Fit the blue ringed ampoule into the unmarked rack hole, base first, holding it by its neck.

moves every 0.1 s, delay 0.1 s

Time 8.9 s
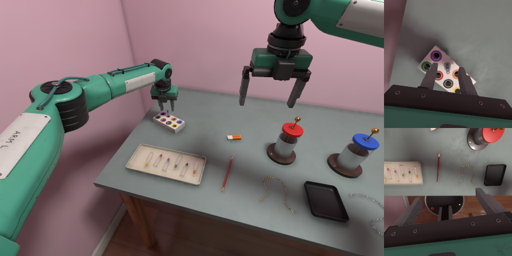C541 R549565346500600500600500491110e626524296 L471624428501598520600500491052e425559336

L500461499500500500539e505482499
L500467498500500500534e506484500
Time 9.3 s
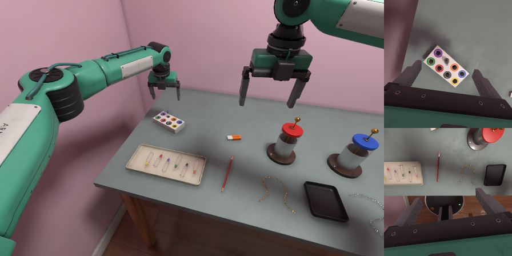C541 R549565346500600500600500491110e626524296 L471609428501598520600500491110e424551336

hold
hold
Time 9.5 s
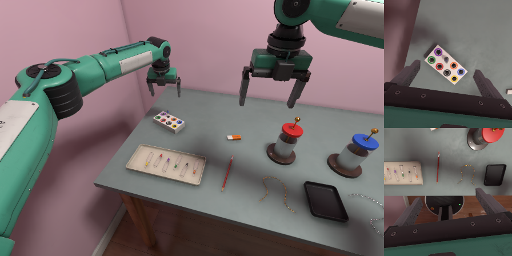C541 R549565346500600500600500491110e626524296 L471605428501598520600500491110e425549336

L499499498
hold
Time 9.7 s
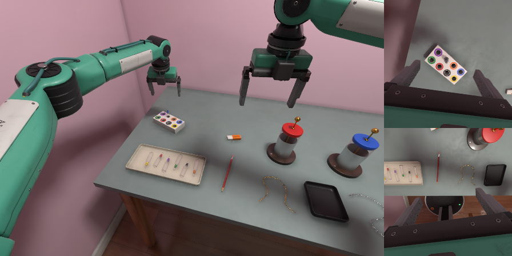C541 R549565346500600500600500491110e626524296 L471605429501598520600500491110e425549336

hold
hold
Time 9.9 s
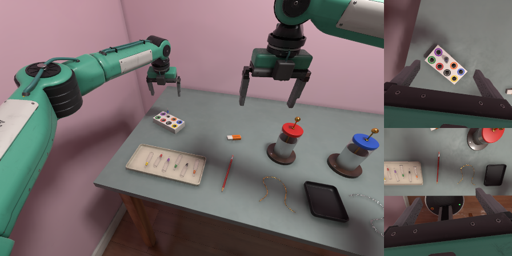C541 R549565346500600500600500491110e626524296 L471605428501598520600500491110e425549336

hold
hold
